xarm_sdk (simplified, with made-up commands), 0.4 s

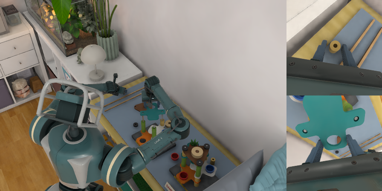R 533 -79 237, 16 12 -98, -58 81 0, 62. L 737 282 35, 70 7 -71, 10 -100 0, 39. Base. Camera -539 -740 1480, 61 41 -68, 53 -85 -3
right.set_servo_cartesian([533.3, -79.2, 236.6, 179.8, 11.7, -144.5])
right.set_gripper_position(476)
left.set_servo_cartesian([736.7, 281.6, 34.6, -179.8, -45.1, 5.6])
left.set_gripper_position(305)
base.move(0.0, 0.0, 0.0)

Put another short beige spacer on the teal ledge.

right.set_servo_cartesian([533.3, -79.2, 215.8, 179.8, 11.7, -144.5])
right.set_gripper_position(431)
left.set_servo_cartesian([736.6, 281.2, 35.0, -179.8, -45.1, 6.1])
left.set_gripper_position(250)
base.move(0.0, 0.2, 0.0)
